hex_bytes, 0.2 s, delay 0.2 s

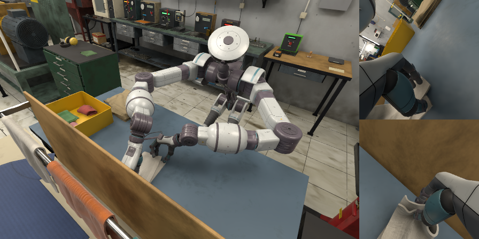R -171 738 512, -2 100 -7, -38 -7 -92, 0, tips 22 48 153, 33 67 155, 6 66 154. L -64 791 686, -28 94 -22, 80 10 -59, 42, tips 21 -27 153, 30 -89 155, 6 -90 155. Base. Camera 825, 3 61 79, 100 -5 0

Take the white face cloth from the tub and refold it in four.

800800800800800800FFF80080080080080080080080080081780283B7E581680FA2A800800800800800800800800800800800800
